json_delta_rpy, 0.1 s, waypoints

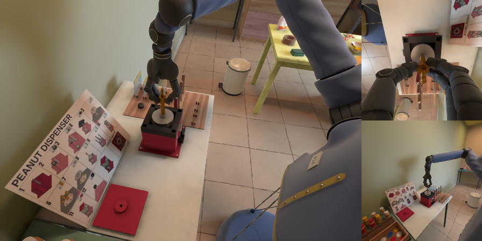R 714 -58 259, 0 0 -100, 98 18 0, 18, tips 0 -20 177, 15 20 177, -15 21 178. Base. Camera 402 451 788, 28 -61 -74, -89 -46 5

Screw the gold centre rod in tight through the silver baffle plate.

{"arm": {"position": {"x": 2.7, "y": -0.8, "z": 0.0}, "rotation": {"roll": 0.1, "pitch": 0.1, "yaw": 36.1}, "grip": 0.16, "thumb": {"thumb_x": 0.0, "thumb_y": -3.0, "thumb_z": -1.0}, "index": {"index_x": 0.0, "index_y": 3.0, "index_z": 0.0}, "middle": {"middle_x": 0.0, "middle_y": 2.7, "middle_z": -0.2}}, "base": {"forward": 0.0, "left": -0.1, "turn_left": 0.0}}
